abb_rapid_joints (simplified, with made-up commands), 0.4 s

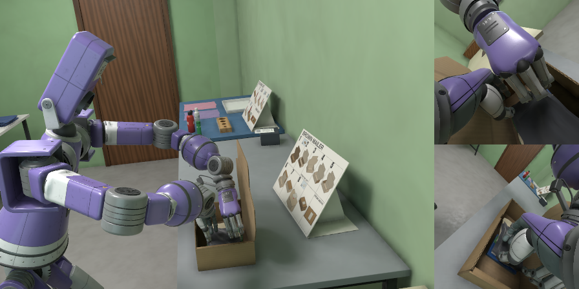R joints 109 44 -106 100 105 -37 -49, 485 -64 87, 14 2 -99, 0 100 2, 27, tips 15 26 124, 21 67 125, 4 68 125, -13 68 121. L joints 105 17 -99 69 109 -43 -51, 564 -60 86, 14 -1 -99, 0 100 -1, 27, tips 15 -26 124, 21 -68 125, 4 -67 125, -13 -68 122. Torso joints 443. Base. Camera 486 -1176 779, 5 94 -33, 99 -8 -9
T_ROB_R: MoveAbsJ [109.2,43.5,-106.0,99.8,105.1,-36.9,-48.7], v10, fine, tool0;
T_ROB_R: g_MoveTo 26.5;
T_ROB_R: Set_thumb [15.2,26.1,124.3];
T_ROB_R: Set_index [20.8,67.4,125.3];
T_ROB_R: Set_middle [4.2,67.7,125.1];
T_ROB_R: Set_ring [-12.7,67.8,121.2];
T_ROB_L: MoveAbsJ [105.1,16.6,-99.0,69.1,108.9,-42.7,-51.3], v10, fine, tool0;
T_ROB_L: g_MoveTo 26.8;
T_ROB_L: Set_thumb [15.4,-25.7,124.2];
T_ROB_L: Set_index [20.8,-67.6,125.2];
T_ROB_L: Set_middle [3.8,-67.5,124.8];
T_ROB_L: Set_ring [-12.7,-67.6,121.7];
Set_torso [443.0];
Set_base [0.0,0.0,0.0];

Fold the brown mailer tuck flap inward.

T_ROB_R: MoveAbsJ [113.5,45.3,-106.4,103.4,106.2,-38.7,-46.3], v80, fine, tool0;
T_ROB_R: Set_thumb [15.2,25.4,124.9];
T_ROB_R: Set_index [21.0,68.1,125.4];
T_ROB_R: Set_middle [4.2,67.8,125.2];
T_ROB_L: MoveAbsJ [109.2,19.9,-99.9,73.9,110.6,-43.9,-49.5], v80, fine, tool0;
T_ROB_L: g_MoveTo 26.9;
T_ROB_L: Set_thumb [15.4,-25.9,124.2];
T_ROB_L: Set_index [20.9,-68.1,125.5];
T_ROB_L: Set_middle [3.8,-67.4,124.9];
T_ROB_L: Set_ring [-12.7,-67.8,121.8];
Set_base [0.1,-0.1,0.0];
